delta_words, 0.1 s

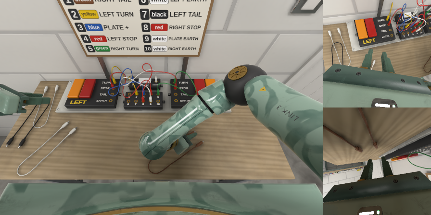R 118 543 234, 70 56 44, -53 -1 85, 26. L -395 388 283, 25 79 56, 91 0 -42, 26. Base. Head 0 57. Camera 604, 0 84 54, 100 0 0

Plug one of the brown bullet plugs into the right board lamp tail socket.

R right 3 down 16 away 4 tipnear 1 tipleft 1 L right 0 B500500500
